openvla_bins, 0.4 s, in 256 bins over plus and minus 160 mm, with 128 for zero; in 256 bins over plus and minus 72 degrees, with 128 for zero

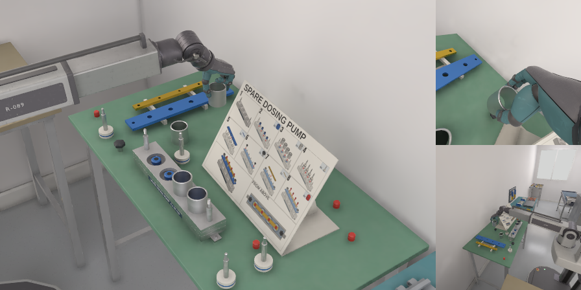R -1 -172 1880, 1 77 63, 76 -42 50, 48, tips 15 13 122, 24 76 123, 7 76 123, -8 29 64, -17 31 57. Base. Camera 1220, -1 -78 -63

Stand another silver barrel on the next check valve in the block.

91 169 79 128 124 125 88 128 128 128 128 128 128 128 127 128 127 128 127 128 128 128 128 128 128
